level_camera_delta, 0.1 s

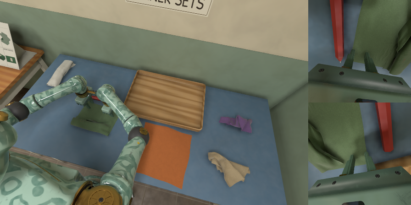R -206 857 454, 1 100 -1, 32 0 95, 30. L -360 856 508, 2 100 1, -31 1 -95, 29. Base. Camera 874, 4 85 53, 100 -5 0

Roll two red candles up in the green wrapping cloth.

R500502500 L500502500 B500500500
